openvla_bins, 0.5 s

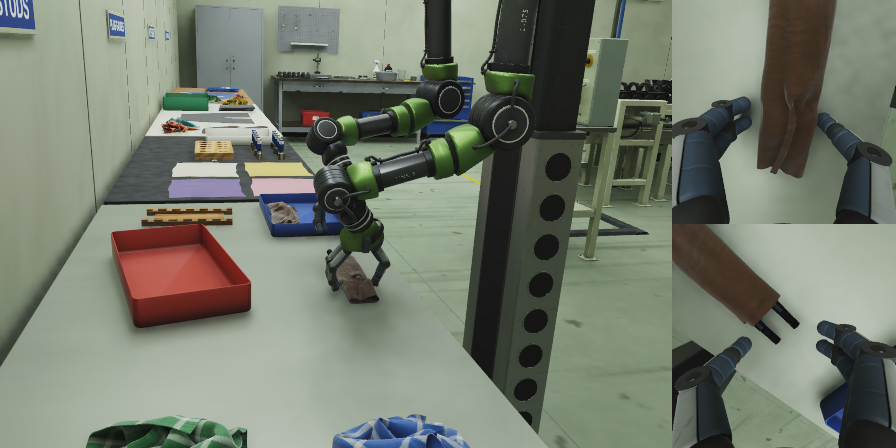R 4 16 1452, -11 98 17, -86 -18 47, 72, tips 0 -45 145, 12 44 146, -12 44 147. L 41 121 1263, -11 84 53, 98 -1 22, 72, tips 0 45 145, 12 -44 146, -12 -44 147. Base. Camera 1316, 4 -96 -29

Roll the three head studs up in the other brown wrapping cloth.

126 123 143 128 162 131 146 128 128 128 128 128 128 128 128 128 128 129 127 113 128 123 145 128 128 128 128 128 128 128 128 128 128 128 128
